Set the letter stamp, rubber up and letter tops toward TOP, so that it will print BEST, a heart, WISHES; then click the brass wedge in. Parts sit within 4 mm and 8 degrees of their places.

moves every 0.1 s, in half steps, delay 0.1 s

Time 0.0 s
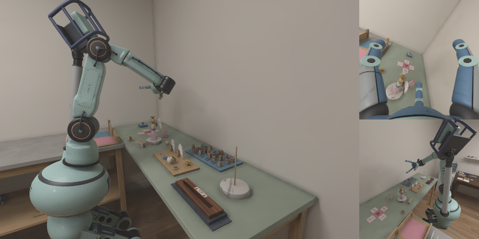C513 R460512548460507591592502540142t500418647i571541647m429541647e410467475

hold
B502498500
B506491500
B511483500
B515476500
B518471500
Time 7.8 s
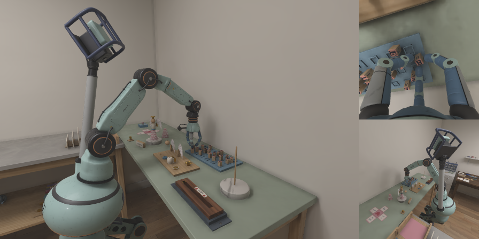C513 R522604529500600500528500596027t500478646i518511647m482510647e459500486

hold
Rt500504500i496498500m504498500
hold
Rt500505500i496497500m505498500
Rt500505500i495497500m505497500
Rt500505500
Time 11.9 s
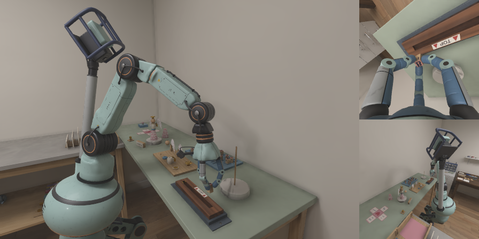C513 R527592392502599483550514585015t500483646i512507646m486508646e458492443

R505526496501506535500
R503512501500502518500t500504498i500498499m504497498
R501504502t500503499m503497499
hold
Ri499499500
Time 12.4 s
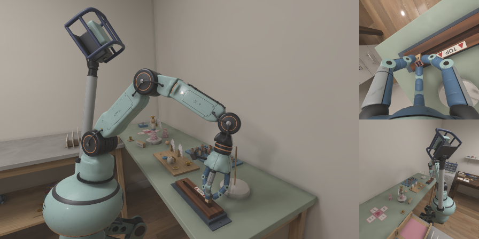C513 R527598390473595484549527583016t500483646i513507646m486508646e472505436

R500502500t500504498i499500500
R502510499498500501500
R505518497496500500500
R506518499496500500500
R503512501
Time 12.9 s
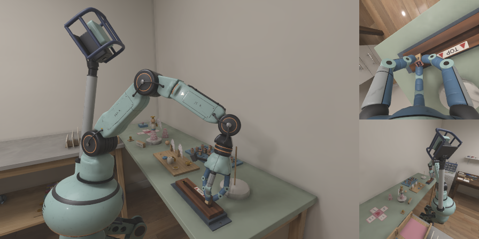C513 R527599389473595483548528583016t500483646i513507646m486508647e473505436

R503506501502500495500
R503502501505500488500
R496500497510500480500
R490504494515500472500
R489506492515500472500
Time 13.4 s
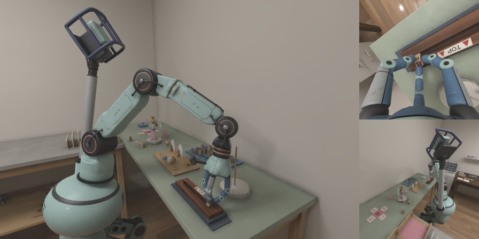C513 R528602389481597486550522583016t500484646i513507646m486508647e471503436

R492508493513500476500t500503499m503495497
R495506494509500482500
R496506495506500490500
R499506498
hold
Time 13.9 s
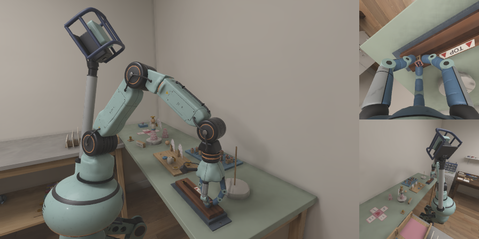C513 R526603388500600496553504585016t500483646i513507646m486508646e465498434

R500502500
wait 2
Rt500502499m502498499
Rt500499500i501500500m501500500
Rt500498500i502501500m498501500
Rt500498500
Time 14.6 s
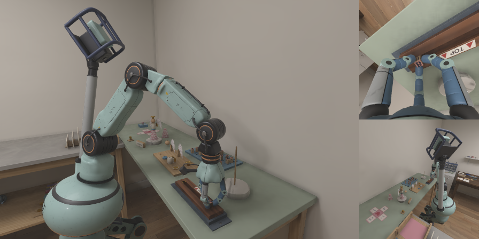C513 R526604388500600496553503585017t500482646i514507646m486508646e465499434

Ri502501500
Rt500499500
R500494500i502502500m499501500
R500482500m498501500
R501464506497500495500t500498500i503503500m497502500
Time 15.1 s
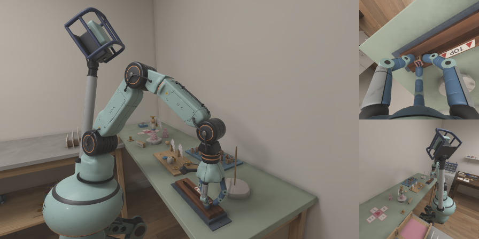C513 R526603388500600496553503585022t500480646i516509646m484509646e465498434

R503448514495500489500
R508444543491500478500
R519456580490498465500
R524472608490498456500
R527488618494496452500
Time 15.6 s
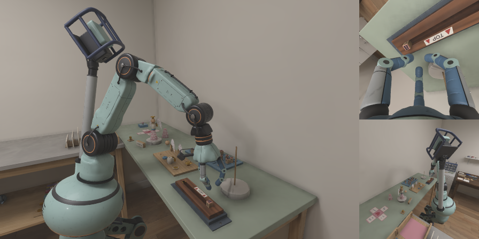C513 R529592397516598491553499585027t500478646i519511646m481511646e454489444

R529498619499496456500
R530500617504496467500
R531502618509494478500
R532502620513494489500
R534500619513494496500
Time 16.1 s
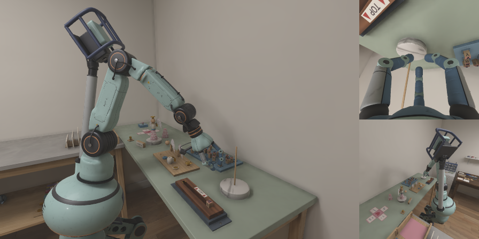C513 R538590432550586492546481587027t500478646i519511646m481511646e441483457

R536500618513494498500
R536500620513494498500
R536500618513494500500
R534500619513496505500
R536500620511496513500
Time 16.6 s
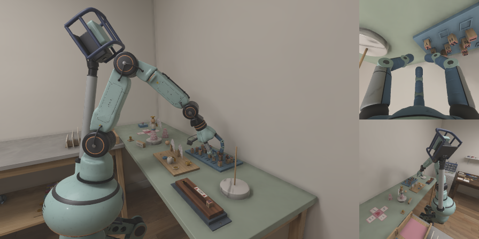C513 R548590465551586504542471586027t500478646i519511646m481511646e444485462

R537502618506494526500
R537504613501496539500
R535508599494498547500
R530512579491498549500
R519516553490498543500
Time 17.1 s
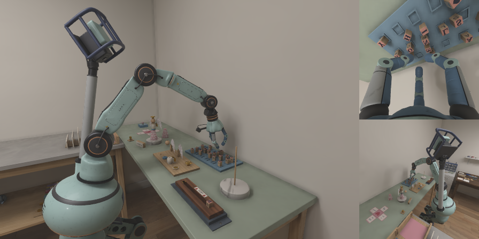C513 R556591494521598505547485587027t500478646i519511646m481511646e462496470

R510516526492498533500
R504512509495500518500
R501506502499500507500
hold
hold
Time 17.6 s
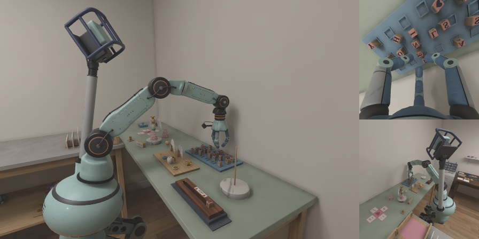C513 R557594500500600500548500588027t500478646i519511646m481511646e476511476

hold
R503512501500502500500t500501499i498498499m502499499
R503526501500504500500t500504499i495497498m505497498
R503532501500504500500t500501500i498499500m501499500
R501530502t500502500i496498499m503498499
R500528500t500498501i502501501m498501501
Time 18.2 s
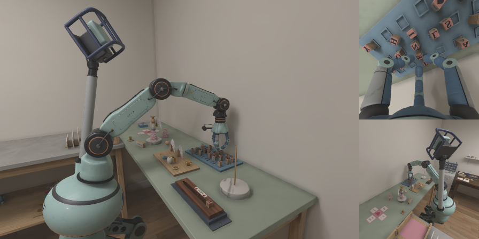C513 R558598500500600500550500587022t500481645i516509645m484509645e477513476

R500526500i502501501m498501501
R500522500
R500516500
R500508500
hold
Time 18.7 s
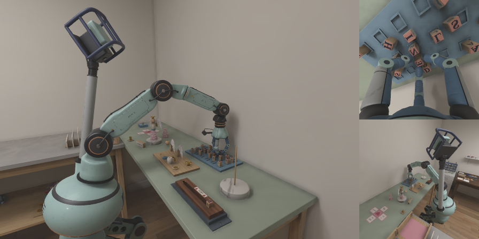C513 R558605500500600500550500586025t500479646i517510646m482510646e479515477

R500500500
Rt500504500i496498500m503498500
hold
Rt500504500i496498500m503498500
Rt500504500i496498500m504498500
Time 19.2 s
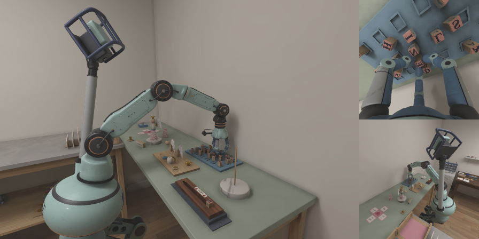C513 R558605500500600500550500586019t500482646i515509647m484509646e479515477

Rt500499500m501499500
Rt500502499i496498498m504498498
Rt500504498i495497497m505497497
Rt500506498
Rt500505498i498498499
